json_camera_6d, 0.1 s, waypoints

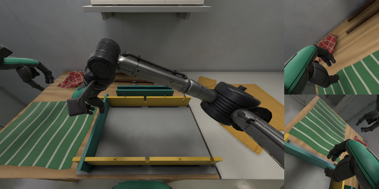R -166 58 342, 6 64 77, -99 -6 12, 24, tips 15 27 124, 24 66 126, 6 67 125, -10 40 66, -21 40 59. L -404 -44 394, 0 71 71, -1 71 -71, 30, tips 15 -24 125, 24 -69 125, 6 -69 126, -10 -40 66, -21 -39 59. Base. Head 0 31. Camera 1199, 0 -70 -71
{"right": {"position": [-0.166, 0.058, 0.342], "rotation": [-0.124, 0.765, -0.632, -0.991, -0.058, 0.124], "gripper": 0.024, "thumb": [0.015, 0.027, 0.124], "index": [0.024, 0.066, 0.126], "middle": [0.006, 0.067, 0.125], "ring": [-0.010, 0.040, 0.066], "little": [-0.021, 0.040, 0.059]}, "left": {"position": [-0.404, -0.044, 0.394], "rotation": [1.000, 0.005, -0.010, -0.010, 0.707, -0.707], "gripper": 0.030, "thumb": [0.015, -0.024, 0.125], "index": [0.024, -0.069, 0.125], "middle": [0.006, -0.069, 0.126], "ring": [-0.010, -0.040, 0.066], "little": [-0.021, -0.039, 0.059]}, "base": [0.000, 0.000, 0.000], "head": [0.001, 0.549]}

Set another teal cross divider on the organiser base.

{"right": {"position": [-0.136, 0.036, 0.363], "rotation": [-0.358, 0.712, -0.605, -0.932, -0.229, 0.282], "gripper": 0.025, "thumb": [0.015, 0.027, 0.124], "index": [0.024, 0.066, 0.126], "middle": [0.006, 0.067, 0.125], "ring": [-0.010, 0.040, 0.065], "little": [-0.021, 0.040, 0.060]}, "left": {"position": [-0.404, -0.044, 0.393], "rotation": [1.000, 0.002, -0.011, -0.010, 0.710, -0.704], "gripper": 0.030, "thumb": [0.015, -0.024, 0.124], "index": [0.024, -0.069, 0.125], "middle": [0.006, -0.069, 0.126], "ring": [-0.010, -0.040, 0.066], "little": [-0.021, -0.039, 0.059]}, "base": [0.000, 0.000, 0.000], "head": [0.000, 0.547]}
